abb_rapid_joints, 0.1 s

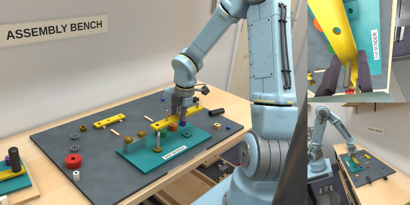R joints 41 22 33 131 -32 37 -91, 414 -89 125, 0 0 -100, -100 0 0, 29. Torso joints 497. Base. Camera -161 614 622, 64 -63 -44, -68 -73 5
MoveAbsJ [41.5,22.1,32.8,130.9,-31.6,37.2,-91.4], vmax, fine, tool0;
g_MoveTo 29.3;
Set_torso [496.6];
Set_base [0.0,0.0,0.0];

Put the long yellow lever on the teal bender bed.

MoveAbsJ [41.4,22.3,32.0,132.5,-32.0,35.1,-90.4], vmax, fine, tool0;
g_MoveTo 18.3;
Set_base [0.0,0.2,0.0];
